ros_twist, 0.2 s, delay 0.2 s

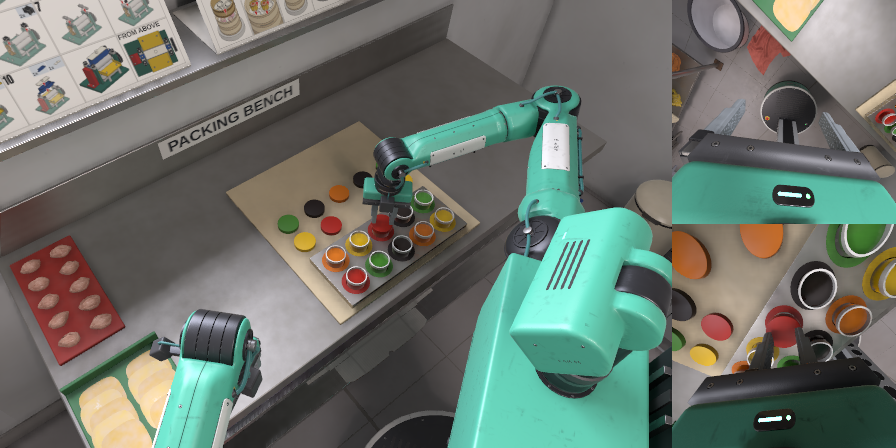R 397 -436 80, 0 0 -100, -96 -26 -1, 32. L 482 134 261, 0 0 -100, 0 -100 0, 110. Base. Camera 261 348 1083, 19 -57 -80, -94 -35 3

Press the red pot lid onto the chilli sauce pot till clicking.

right_twist: {linear: {x: -0.004, y: 0.002, z: -0.067}, angular: {x: 0.00, y: 0.00, z: 0.00}}
right_gripper: {position: 0.032}
left_twist: {linear: {x: 0.000, y: 0.000, z: 0.000}, angular: {x: 0.00, y: 0.00, z: 0.00}}
left_gripper: {position: 0.110}
cmd_vel: {linear: {x: 0.000, y: 0.000}, angular: {z: 0.00}}
